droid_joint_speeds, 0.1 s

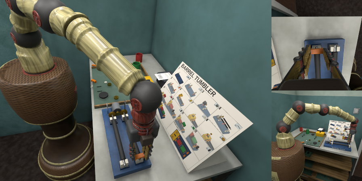R joints 50 41 43 29 0 67 33, 532 -596 89, 0 -1 -100, -99 -13 0, 36. Torso joints 267. Base. Camera 448 -859 604, 17 77 -62, 98 -18 4

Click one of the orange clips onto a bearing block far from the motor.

[0.01, 0.09, -0.05, -0.03, 0.03, 0.02, -0.02, 0.65, 0.000, 0.000, 0.000, 0.00]
